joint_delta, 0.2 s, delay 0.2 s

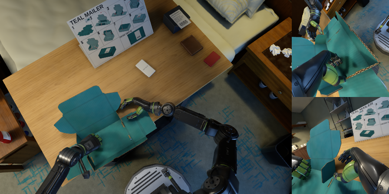R joints 25 48 -41 93 114 -18 -1, 532 -138 55, 12 89 -44, 98 -2 21, 44, tips 15 17 125, 21 76 126, 4 76 126, -13 77 122, -28 78 109. L joints 85 37 -102 95 92 -48 -37, 486 101 24, 17 20 -97, -3 98 19, 40, tips 15 -20 124, 21 -74 125, 4 -74 125, -13 -75 122, -28 -77 109. Torso joints 360. Base. Camera 264 -67 1125, 25 -18 -95, -58 -81 1

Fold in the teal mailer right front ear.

R469501560481541450447501t500500500i500500500m500500500r500500500l500500500 L495492491494488502508512t500500500i501476500r500500500l500500500
